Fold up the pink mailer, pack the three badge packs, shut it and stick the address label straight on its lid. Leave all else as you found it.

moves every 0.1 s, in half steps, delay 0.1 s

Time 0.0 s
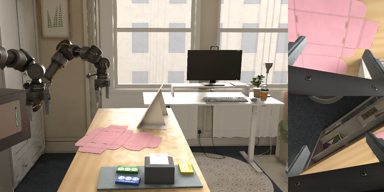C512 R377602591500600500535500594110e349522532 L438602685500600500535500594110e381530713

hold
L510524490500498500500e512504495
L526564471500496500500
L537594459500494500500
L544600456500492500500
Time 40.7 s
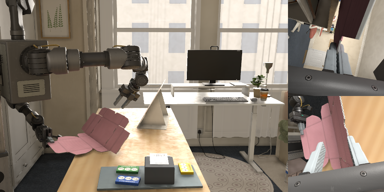C512 R464605661440577521575545548044e485531588 L376652635554500416504400502002e294608718

R505570507
R494576499
R479560488499500502500
R468548479
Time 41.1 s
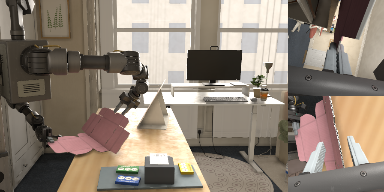C512 R463617662439576521574547548044e484537591 L376652635554500416504400502002e294608718

R467544477
R479528484
hold
hold
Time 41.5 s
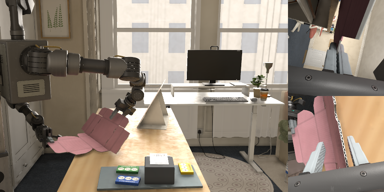C512 R458625658438576521574547548044e484544587 L376652635554500416504400502002e294608718

R500500500500500500460
R500500500500500500460
R500500500500500500460
R500500500500500500460
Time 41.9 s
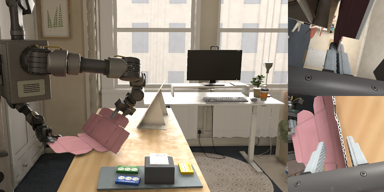C512 R458625658438576521574547548034e484544587 L376652635554500416504400502002e294608718

hold
hold
hold
hold
hold
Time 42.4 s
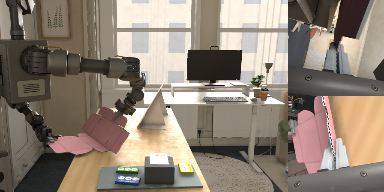C512 R458625658438576520574548548003e484544587 L376652635554500416504400502002e294608718

hold
L500500500500500500522
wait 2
R500500500
hold
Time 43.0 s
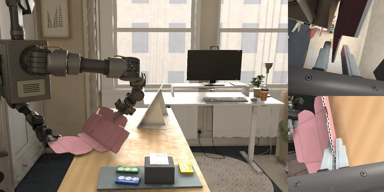C512 R458625658438576520574548548003e484544588 L376652635554500416504400502024e294608718

hold
L486496520
L464494555
L445492584499500502500
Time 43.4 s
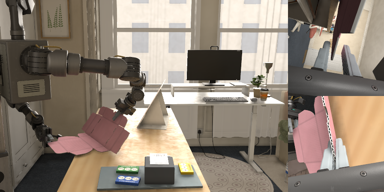C512 R458625658438576520574548548003e484544587 L375651636554500416504400502024e293607719

L440490592498500503500
R509512508504500493500 L454488589496496511476
R527530518511500481500 L479486580493490528500
R537548524517500475500 L505486567490486541500
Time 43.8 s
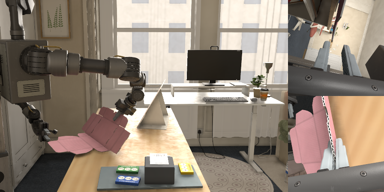C512 R459626659440577521575545549003e484544588 L364649657556502417511401504022e284596728

R539560525517500475500 L520488553489484547500
R537568524515500478500 L530488540489484547500e492472518
R532570521511500481500 L534490533489484547500
R525574517509500484500 L537490533489484547500
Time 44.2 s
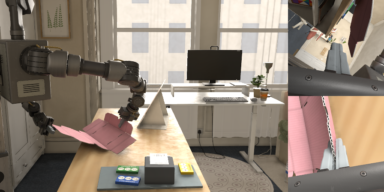C512 R467638664452583529580528552003e483549589 L368646667562517423541410514000e279589732

R518576513506502490500 L536490534490484550500
R511558509504500493500 L535488532491484548500
R507530504 L535488532489484547500
L535490532488484549500
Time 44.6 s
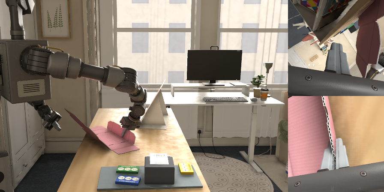C512 R470651666457584532582522553003e480557593 L376644674562533429567430526000e281585735

L535490532490484550500
L537488533491486548500
L537488533488486549500
L539490532488484549500
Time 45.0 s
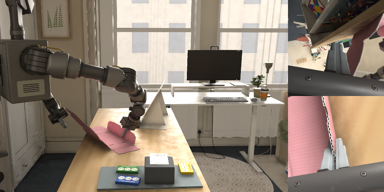C512 R470651666457584532582521553003e479557593 L383642680555549432583459538000e287583740

L542494531491484548500
L551506527492484546500
L567522524492482542500
L562524517495486529500
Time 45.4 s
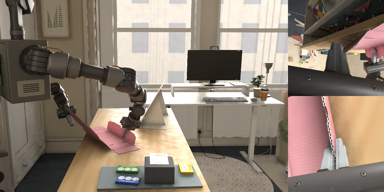C512 R470651666457584532582521553003e479557593 L392642686545561435586491550000e300583743

L534514508498492515500
hold
hold
L500500500
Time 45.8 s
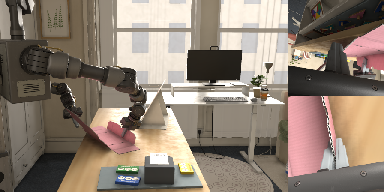C512 R470651666457584532582521553003e479557593 L398645688542564436584500555000e310586743

hold
hold
hold
L502502501
hold
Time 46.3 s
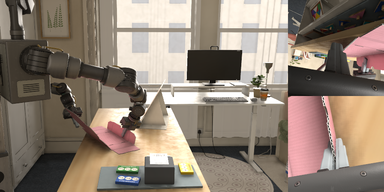C512 R470651666457584532582521553003e479557593 L398645688542564436584500555000e310586743

hold
L503500499
hold
L505502496
L518510476
L538516457500502500500
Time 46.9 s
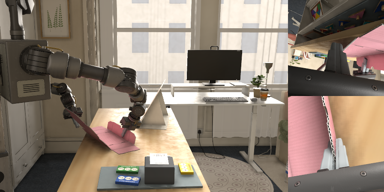C512 R470651666457584532582521553003e479557593 L399645688542564436584500555000e311586743

L554514462500506500500
L564506481500512500500
L568496507500518500500
L571488520500522500500
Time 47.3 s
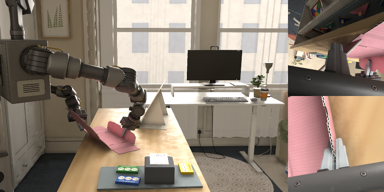C512 R470651666457584532582521553003e479557593 L408647681539564434586500551000e322590740

R500506500 L562492501500524500500
L548494472500526500500
L533498454502524501500
L521502455502520501500
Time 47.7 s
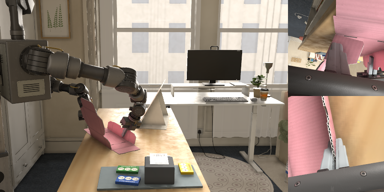C512 R470651666457584532582521553003e480557593 L421646681528564428593500536000e342587738

L512504459500516500500
L509502468500510500500
L512488516500494500500
L518472568500480500500
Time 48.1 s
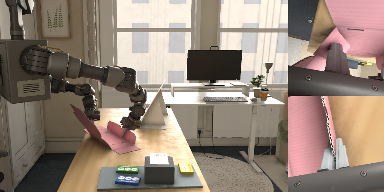C512 R470651666457585532581521554003e479557594 L424646672519564426597500524000e352587734

L526470603500472500500
L533480607500474500500
L538488607500474500500
L542492603500476500500
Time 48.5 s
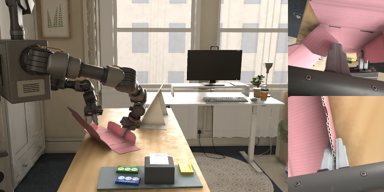C512 R470651666457585532582521554003e479557593 L429641690530564430592500540000e348582739

L547498599500480500500
L552506585500484500500
L561518558500490500500
L565528528500494500500
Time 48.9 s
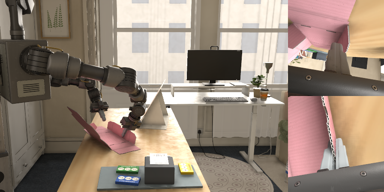C512 R470651666457585532582521554003e479557593 L438640709540564435585500553000e353577740

L552534482
L528536447502496501500
L488526433502492501500e440552505
L458508437501486498500
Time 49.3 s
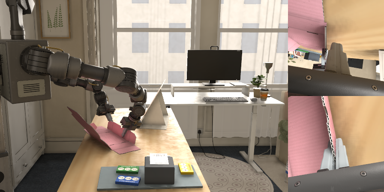C512 R470651666457584532582521554003e479557594 L449647708542564436583501555000e366577732

L473504431500480500500
L512504424500476500500
L543498437498476499500
L542498455498480499500
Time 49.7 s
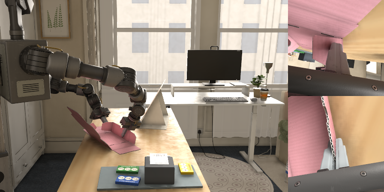C512 R470651666457585532581521554003e479557593 L445647695550565443575500566000e350588734

L494492483498502499500
L440484507500524500500
L408480532500534500500
L398478536500532500500
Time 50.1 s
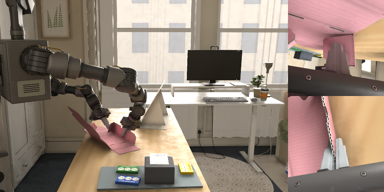C512 R470651666457584532582521553003e479557593 L444646690551564443575500567000e348590733

L397476542500520500500
L397476547500510500540
L393482542497506501540
L389486533497508501540
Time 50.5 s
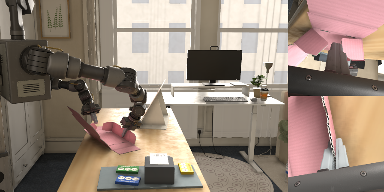C512 R470651666457584532582521553003e479557593 L426641697542565437583500555000e334584742

R497498501507502504500 L386492522499510502540
R498490499512502507500 L386500518500510500540
R500482500517500510500 L408526512500510500540
R501478498519500511500 L437552505500508500540
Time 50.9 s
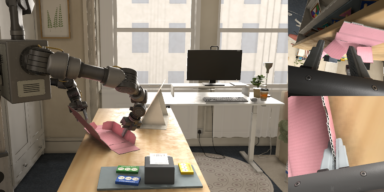C512 R470650666456583535582521554003e480558591 L400639705538564434587500550052e313579747

R501484498 L466546503499504502540
L489520503499500502529
R499500502503500502500 L499502502500500500500
L500500500
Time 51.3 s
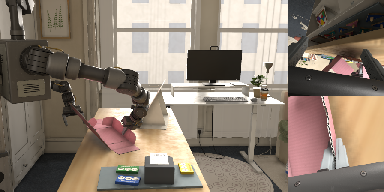C512 R470647665452577541581521555003e482558586 L391646706536564432588500547110e308580746

hold
R502500501
L504500498
L513502482
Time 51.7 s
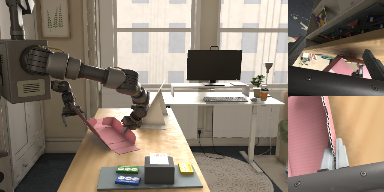C512 R470647665451577541580521556003e482559586 L391646706536564432588500547110e308580746

L524504463
L531504451
R500500500 L532504452e527516493
L524508463
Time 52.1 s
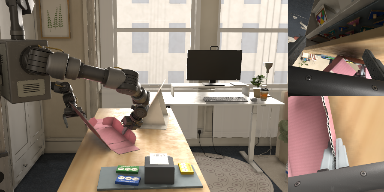C512 R471647665451577541581521555003e482559586 L395647699536564432588500547110e311583745

R499502502501500498500 L514506476
R499508502497500494500 L508488482
R496516502493500489500 L508462482
R496522502489500487500 L512448479
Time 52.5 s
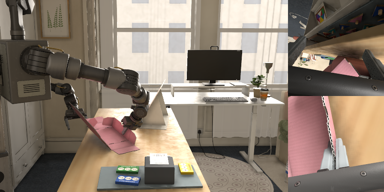C512 R471648665453578540581521555003e482558587 L399647693536564432588500547110e315585744

R499524502488500484500 L516448477
R500516500495502485500 L523456472499504502500
R498510499501502487500 L528466468498506503500
R499506497506500490500 L528476463497506505500
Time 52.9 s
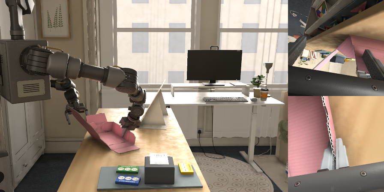C512 R470651666461585535583516554003e481557590 L402637688535564432588501547110e318583745

R499506497506500490500 L527478460497504505500
R499506497506500490500 L527484460496504507500
R499506497506502490500 L529488461496506507500
R499506497506502490500 L540494486496506507500
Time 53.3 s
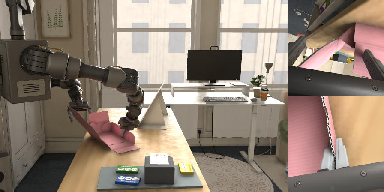C512 R470651666467586538583508554003e482557587 L407633680531564430590505544110e327584744

R499506497508500491500 L553498516
R499506497505500491500 L560502537499502502500
R498506499502500497500 L560502539499502502500
L563502539499502502500
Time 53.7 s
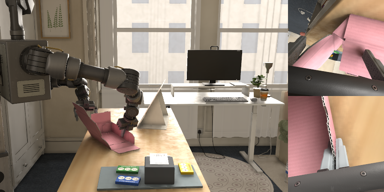C512 R470651666473586542584500554003e483557583 L417632682526564428591509541110e339582742

L560502537501502503500
L541498517501506503500
L525494493501512503500
L512492479500514500500
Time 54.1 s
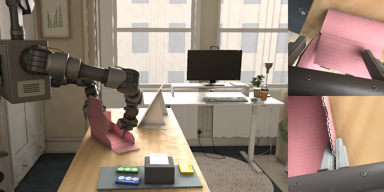C512 R470651665473587542584500554003e483557583 L428632688523564426592512538110e352578740

L508492474500514500500e534478494
L503494474502518501500e540468495
L500498477501524503500e551460492
L497508482502526504500e555460488
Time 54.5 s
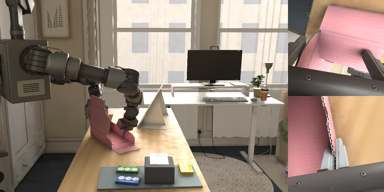C512 R470651665472586542583500555003e483557583 L429631684514565425595513529110e359573739

L495516485505528503500e555466481
L493520492509534496500e551462479
L493522500514538487500e548458484
L493520508519536483500
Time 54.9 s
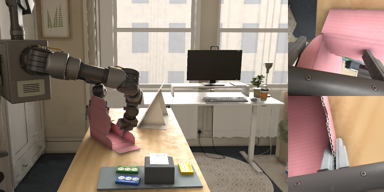C512 R469651665472587541583501556003e483557583 L428633682500568427599512511110e370565736

L495518509519530483500
L496516507517526482500
L496516507518526480470
L503516506519528474500
